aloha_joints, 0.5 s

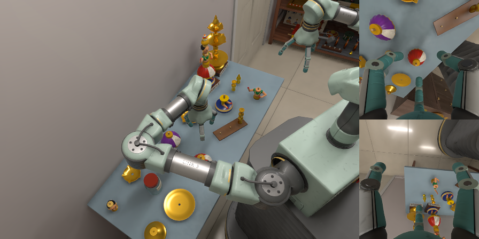R joints 95 65 -75 109 -133 137 84, 429 -368 234, 0 0 -100, 0 100 0, 142, tips 0 -82 147, 71 41 147, -71 41 147. L joints 102 45 -93 123 -115 109 -47, 407 185 186, 0 0 -100, 0 -100 0, 78, tips 0 50 147, 39 -23 147, -39 -23 147. Torso joints 307. Base. Camera -74 477 1048, 54 -23 -81, -53 -84 -11
[1.782, 0.777, -1.627, 2.146, -2.012, 1.904, -0.819, 0.55, 0.000, 0.050, 0.147, 0.039, -0.023, 0.147, -0.039, -0.023, 0.147, 1.652, 1.135, -1.306, 1.906, -2.327, 2.393, 1.465, 1.00, 0.000, -0.082, 0.147, 0.071, 0.041, 0.147, -0.071, 0.041, 0.147, 0.307, 0.000, 0.000, 0.000]

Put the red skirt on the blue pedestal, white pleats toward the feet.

[1.686, 0.937, -1.674, 2.346, -2.113, 1.834, -0.745, 0.48, 0.000, 0.043, 0.147, 0.038, -0.022, 0.146, -0.038, -0.022, 0.146, 1.652, 1.134, -1.307, 1.905, -2.328, 2.393, 1.464, 1.00, 0.000, -0.082, 0.147, 0.071, 0.041, 0.147, -0.071, 0.041, 0.147, 0.307, 0.000, 0.000, 0.000]
